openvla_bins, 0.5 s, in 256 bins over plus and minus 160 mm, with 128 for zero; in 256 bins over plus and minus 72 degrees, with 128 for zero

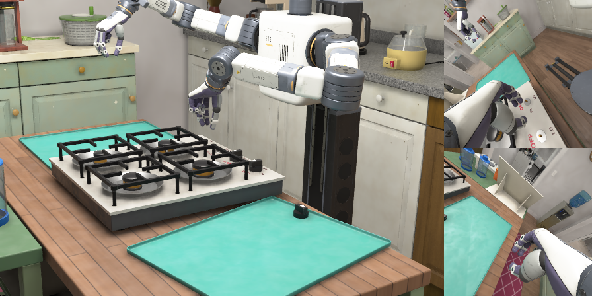R -372 -319 2222, -2 95 30, -85 14 -50, 21, tips 15 28 124, 24 65 125, 6 65 125, -10 41 65, -21 39 60. L -37 -72 1897, -2 95 32, 53 28 -80, 28, tips 15 -26 125, 24 -68 125, 7 -68 125, -10 -40 66, -21 -39 59. Base. Camera 628, 1 -95 -30

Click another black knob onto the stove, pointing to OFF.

128 128 128 128 128 128 56 128 128 128 128 128 128 128 128 128 128 128 128 128 128 128 134 123 115 128 122 126 107 128 134 128 128 124 128 128 123 128 128 128 128 128 128 128 128 128 128
